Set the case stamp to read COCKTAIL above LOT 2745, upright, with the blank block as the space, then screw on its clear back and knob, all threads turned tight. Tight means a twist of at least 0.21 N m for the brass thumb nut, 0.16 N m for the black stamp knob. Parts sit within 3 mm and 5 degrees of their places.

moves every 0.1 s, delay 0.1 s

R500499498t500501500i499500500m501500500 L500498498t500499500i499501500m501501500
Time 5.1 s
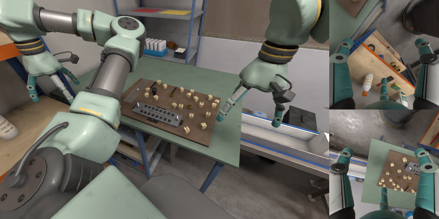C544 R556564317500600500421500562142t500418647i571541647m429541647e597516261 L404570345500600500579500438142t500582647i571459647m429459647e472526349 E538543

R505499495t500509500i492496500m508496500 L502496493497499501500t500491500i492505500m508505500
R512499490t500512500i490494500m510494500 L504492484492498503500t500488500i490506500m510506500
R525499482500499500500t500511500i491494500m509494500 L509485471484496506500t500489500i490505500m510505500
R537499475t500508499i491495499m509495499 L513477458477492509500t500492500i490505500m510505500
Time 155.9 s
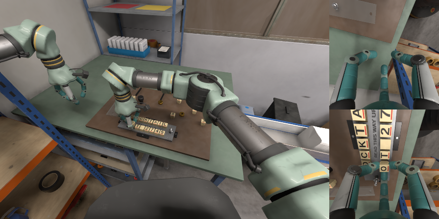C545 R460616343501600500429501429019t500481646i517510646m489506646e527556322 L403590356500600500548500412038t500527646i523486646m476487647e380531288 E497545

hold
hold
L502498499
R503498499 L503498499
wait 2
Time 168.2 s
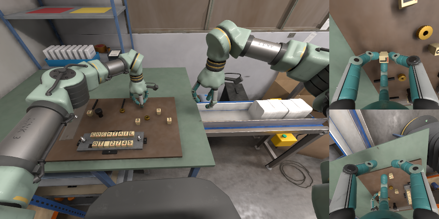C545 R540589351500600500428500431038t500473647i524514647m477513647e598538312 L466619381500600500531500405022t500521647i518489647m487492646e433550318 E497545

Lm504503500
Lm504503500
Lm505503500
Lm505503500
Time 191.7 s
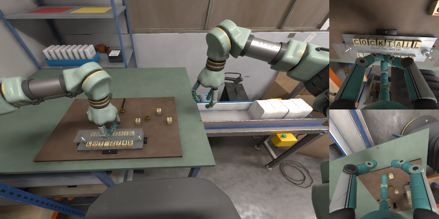C545 R541589351500600500428500431038t500473647i524514647m477513647e599538312 L442608324489599494583512554003t500508645i509495647m491495647e385550297 E497545

L500507499
hold
L500502499
hold
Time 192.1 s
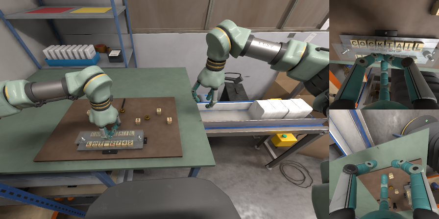C545 R541589351500600500428500431038t500473647i524514647m477513647e599538312 L442611324489599494583512554003t500508645i509495647m491495647e385551297 E497545

hold
hold
L500500499
L500503498
L500504498
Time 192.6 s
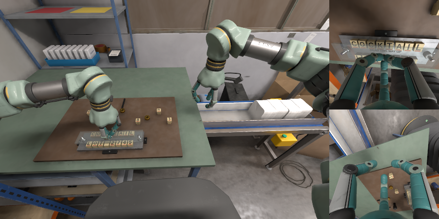C545 R540589351500600500428500431038t500473647i524514647m477513647e599538312 L442612324489599494583512554003t500508645i509495647m491495647e385552297 E497545

R499499499500499500500 L500504498t500480487
R495499499500491500500 Lt500487492i479512484m522512484
R490499500500481500500 Lt500500498i494503494m506503494
R482498500500467500500 L501498499t500509501i505497499m495497499
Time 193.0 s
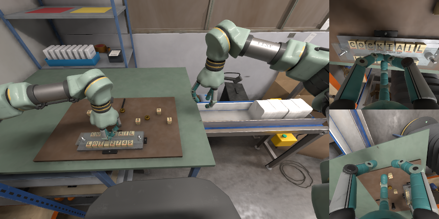C545 R538589351500600500438500422038t500473647i524514647m477513647e597538312 L442613324489599494583512554004t500509645i510495646m491495646e385553297 E497545

R475498501500455500500 L500496500501499500500t500511502i507495500m493495500
R470498502500445500500 L499489502502492501500t500510502i508495501m491494501
R467499502500439500500 L497481505503481501500t500504501i504497501m495497501
R465499502500436500500 L495475510504467501500m499499501
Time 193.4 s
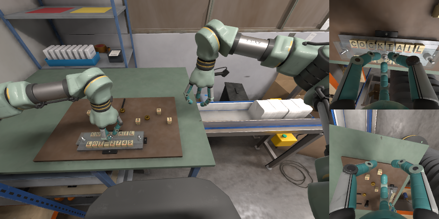C545 R530589352500600500488500401038t500473647i524514647m477513647e590534316 L441610325489599495578512561023t500520647i516491646m483490646e385551297 E497545

R465499502500435500500 L494475514505455501500t500504500i504498501m496498501
R465498502500434500500 L492482518506445501500t500508500i507496500m493496500
R465498502500434501500 L491490520507439501500
R465499502500434501500 L491496520507436501500e501517501
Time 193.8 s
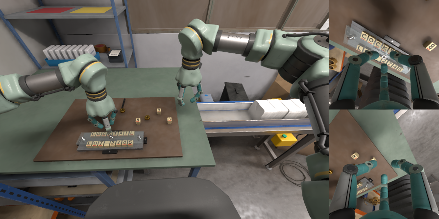C545 R516589353500600500569499428038t500473647i524514647m477513647e579530319 L439604332492600496520506598037t500527647i522487646m478487647e385551297 E497545

R465499502500435501500 L491498520506435501500
R465499502500435500500 L491499521506435500500
R465498502500434500500 L491499521505435500500
R466498502500434500500 L491499521505435500500e506509504
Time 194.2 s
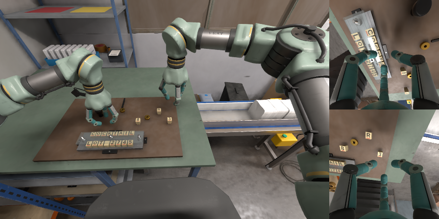C545 R505589354501600499599499488038t500473647i524514647m477513647e567527321 L436603339494600497454501589039t500527647i523487646m476486647e385556297 E497545

R466498502500434501500 L491499520505435500500e505502504
R466498502500435501500 L491498521504435500500e505501504
R466502502500435501500 L491499521504435500500e505502504
R466508502501434501500 L492498521504434500500e506500505
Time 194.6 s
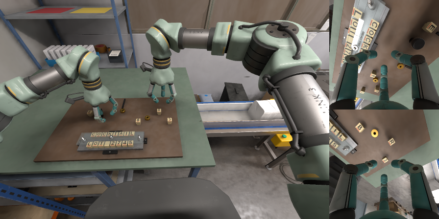C545 R493589356500600499579500561038t500473647i524514647m477513647e555526322 L433604346497600498405498531039t500527647i523487646m476486647e386558298 E497545

R466519502501435501500 L492498521503435500500e507502505
R468535502500437500500 L492499519503438499500e507500506
R471546502500442500500 L493498518502443498500e507503505
R477546501500453500500 L494499514502453499500e506504504
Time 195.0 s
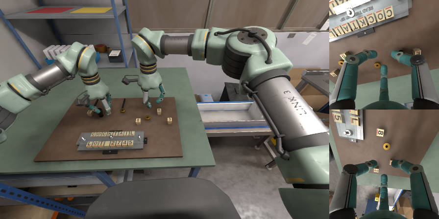C545 R480602357501600499508501600038t500473647i524514647m477513647e543532323 L429604354499600499413499451039t500527647i523487646m476486647e388558299 E497545

R483537500500465501500 L496498511501464499500e506503504
R491525500501479501500 L499499505501479500500e504500503
R497517499
R500508499 L501498499
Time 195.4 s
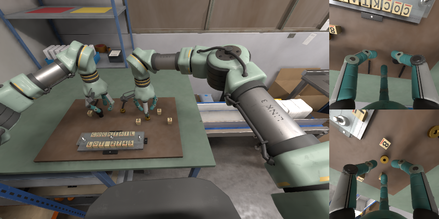C545 R477611357500600500483500599038t500473647i524514647m477513647e538539323 L428604357500600500428500431039t500527647i523487646m476486647e389558300 E497545

hold
hold
R501499498
hold
hold
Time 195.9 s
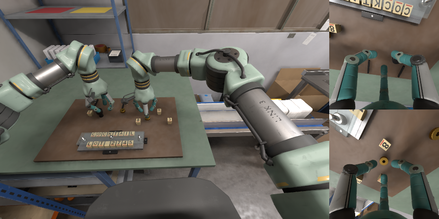C545 R476612357500600500483500599038t500473647i524514647m477513647e538540323 L428604357500600500428500431039t500527647i523487646m476486647e389558300 E497545

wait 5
R502498499
hold
hold
R502502498
R502506499
R502512499
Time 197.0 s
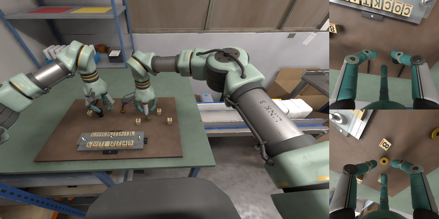C545 R477613357500600500483500599038t500473647i524514647m477513647e538540324 L428604357500600500428500431039t500527647i523487646m476486647e389558300 E497545

R502516499
R502517499500500500500
R501517499t500505500i496497500m504498500
R501515498i495497500m505497500
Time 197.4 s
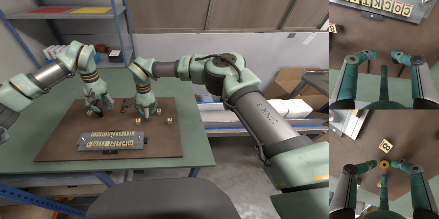C545 R477619357500600500483500599037t500474647i523513647m477513647e538544324 L428604357500600500428500431039t500527647i523487646m476486647e389558300 E497545

R501513498t500505500i495497500m505497500
Rt500505500i495497500m505497500
Rt500505500i495497500m505497500
Rt500505500i499500500m505497500
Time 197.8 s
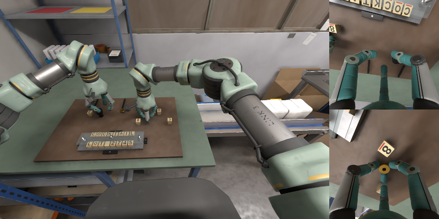C545 R477622357500600500483500599024t500480647i518510648m483510648e537547324 L428604357500600500428500431039t500527647i523487646m476486647e389558300 E497545

Rt500503499i496498498m504498498
R501500499t500503498i494497497m505497497
R501500499i494496497
hold
Ri495497498
